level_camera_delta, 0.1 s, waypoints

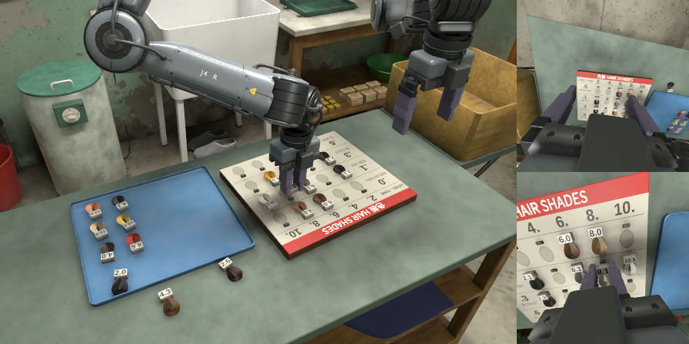R 79 596 698, 0 100 0, -86 0 -50, 23. L 294 379 629, 0 100 0, -90 0 -45, 94. Base. Camera 1461, 1 62 78, 100 -1 0

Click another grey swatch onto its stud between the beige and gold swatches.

R501505501500500500477 L500500500500500500500 B500500500
